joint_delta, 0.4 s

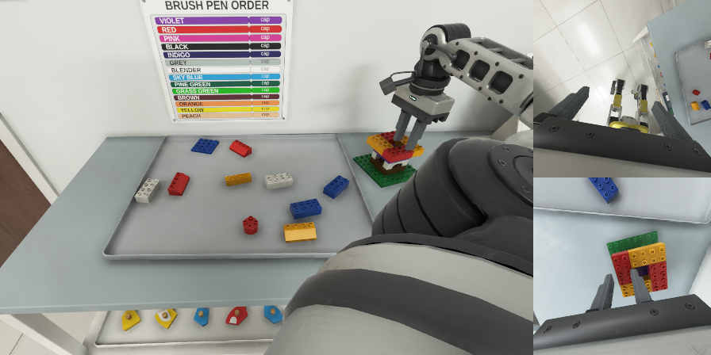R joints 102 119 -93 82 -97 97 -92, 143 -680 115, 0 0 -100, 82 -57 0, 30. L joints 152 31 -121 93 -40 97 -130, 374 153 388, 0 0 -100, 0 -100 0, 110. Torso joints 344. Base. Head -53 41. Camera 91 -68 446, 46 -61 -65, -80 -60 0

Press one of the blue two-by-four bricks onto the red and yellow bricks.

R527515464730516516731500 L500499500499500500500500 B500500500 E500500
